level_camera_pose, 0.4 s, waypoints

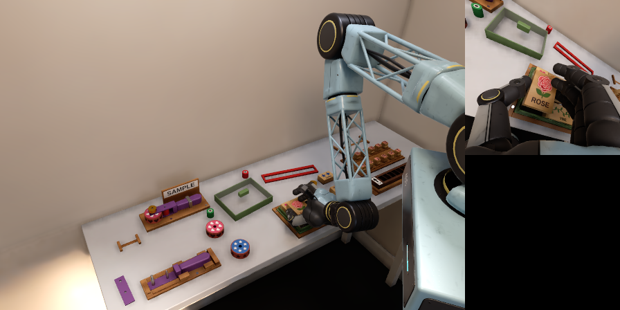R 211 835 867, -39 57 73, 67 -37 64, 37, tips 0 -33 175, 30 28 177, 0 27 177, -30 35 178. Base. Camera 915, 0 59 81, 100 0 0
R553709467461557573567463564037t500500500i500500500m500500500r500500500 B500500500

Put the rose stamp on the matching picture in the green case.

R553709466461557573567463564023t500505499r500491498
